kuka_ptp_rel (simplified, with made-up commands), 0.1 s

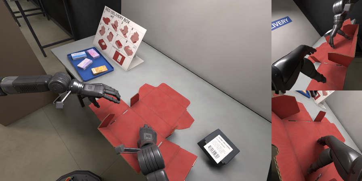R joints 62 35 -74 102 47 -58 31, 496 -52 15, 3 1 -100, 79 61 3, 96, tips 15 -12 123, 21 106 124, 4 106 125, -13 107 122, -28 104 102. L joints 28 60 -36 115 75 -28 -13, 478 175 96, 36 -37 -85, -60 61 -52, 96, tips 15 12 123, 21 -106 124, 4 -106 125, -13 -107 122, -28 -104 102. Torso joints 298. Base. Camera 295 -118 635, 50 38 -78, 71 -70 11

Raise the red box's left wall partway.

R: GRIP(88.4)
L: PTP_REL {A1 -3.87, A2 -0.84, A3 5.66, A4 -2.59, A5 9.22, A6 -3.58, A7 -11.03}
